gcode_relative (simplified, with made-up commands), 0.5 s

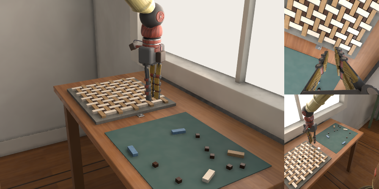R 742 -92 67, 0 0 -100, 99 11 0, 21. Camera -22 -734 469, 69 62 -38, 67 -74 0

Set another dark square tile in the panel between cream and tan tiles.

G91 G1 X-25.0 Y-110.0 Z-0.4 A0.2 B-0.1 C12.7 S20.7
